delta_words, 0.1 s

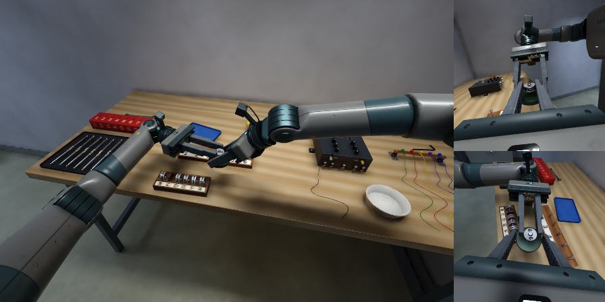R -24 433 496, -60 71 38, 53 0 84, 69. L -33 413 500, 91 0 -42, -42 0 -91, 31. Camera 554, 0 64 77, 100 0 0

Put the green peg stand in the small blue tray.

R up 1 tipaway 0 close 12 L down 13 close 13
